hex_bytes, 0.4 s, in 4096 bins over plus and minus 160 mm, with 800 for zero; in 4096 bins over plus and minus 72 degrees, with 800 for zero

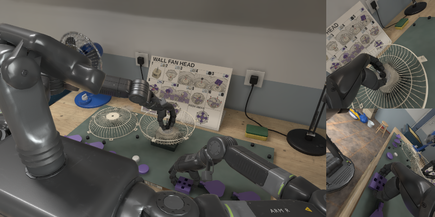R 70 677 544, 0 100 0, -92 0 39, 47, tips 15 15 124, 24 78 125, 6 78 125, -10 43 56, -22 42 51. L 14 607 790, 10 99 -9, -69 0 -73, 24, tips 15 -26 124, 24 -65 125, 6 -66 124, -10 -42 56, -22 -41 51. Base. Camera 714, 0 55 83, 100 1 0

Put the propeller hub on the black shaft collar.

7F58057B6800800800A8C8008008008008008008008008008008008008008008008027FB800800800800A8B8008008008008008007FF7DD80780281983F806802828800800800
